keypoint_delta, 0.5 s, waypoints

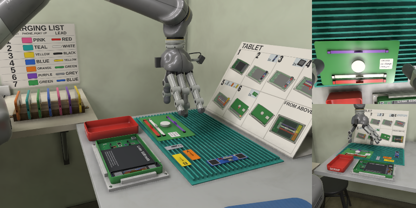R 62 262 813, 2 100 -5, 30 -5 -95, 135, tips 0 -81 176, 30 124 157, 0 78 178, -30 124 157. Camera 1152, 0 31 95, 100 0 0

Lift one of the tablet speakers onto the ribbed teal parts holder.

R489500449536496477455505530t500514499i500499501m500477500r500500500
